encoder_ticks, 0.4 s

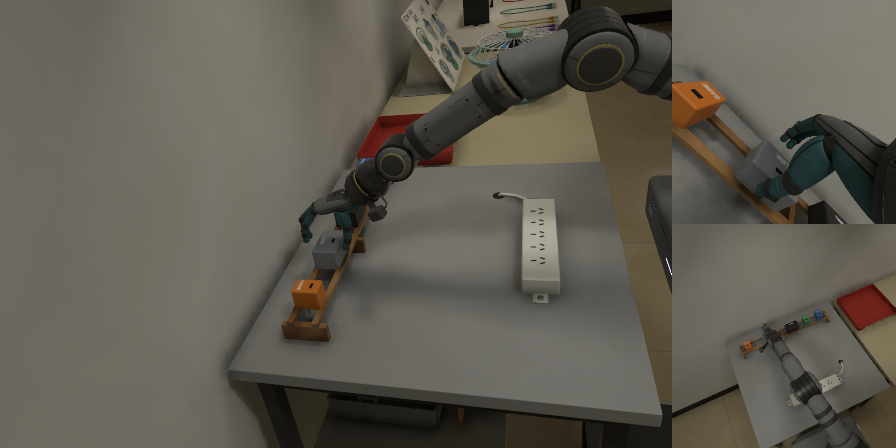R joints -15 57 -14 67 19 5 -5, 719 77 868, 25 0 -97, 97 0 25, 60, tips 13 3 105, 18 76 106, 3 75 105. Torso joints 531. Base. Camera 370 843 1399, 34 -79 -51, -94 -28 -18
1873,2702,1887,2814,2265,2107,1991,60,13,3,105,18,76,106,3,75,105,531,0,0,2048

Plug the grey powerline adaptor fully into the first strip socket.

1884,2732,1903,2803,2264,2083,1986,49,13,7,105,18,69,106,4,67,105,531,0,0,2048
